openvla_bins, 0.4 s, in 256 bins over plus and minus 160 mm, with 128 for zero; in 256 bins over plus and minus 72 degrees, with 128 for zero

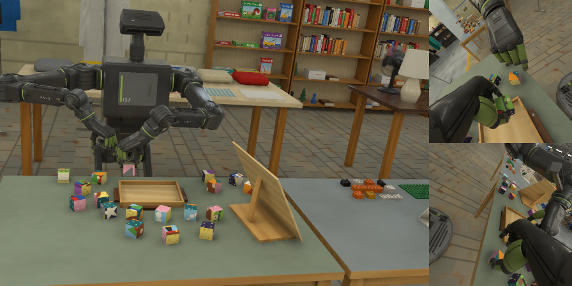R -417 34 1723, -11 94 32, 99 12 0, 33, tips 15 14 124, 15 80 125, 6 44 75, -10 40 66, -21 39 60. L -308 77 1646, -13 91 40, 97 3 25, 23, tips 15 -21 125, 15 -73 126, 6 -44 71, -10 -40 64, -21 -39 58. Base. Camera 742, 11 -94 -33

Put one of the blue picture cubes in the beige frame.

128 128 128 128 128 128 88 128 128 128 128 128 128 128 128 128 128 128 128 128 128 128 127 133 125 161 129 136 20 128 126 128 128 129 128 128 128 126 128 128 126 128 127 127 128 128 128
